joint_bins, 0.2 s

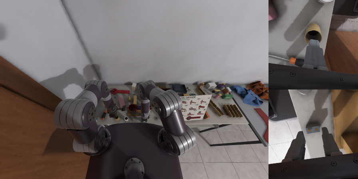R joints -25 54 54 87 -1 -15 116, 273 -89 809, 0 0 -100, 100 -1 0, 38. L joints -3 20 85 75 -23 0 110, 294 179 873, -1 0 -100, -99 10 1, 0. Torso joints 868. Base. Head 0 56. Camera 14 1 1732, 56 0 -83, 0 -100 0

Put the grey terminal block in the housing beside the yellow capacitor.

128 140 127 117 128 128 128 104 128 128 128 128 128 128 128 1 128 128 128 128 128 128
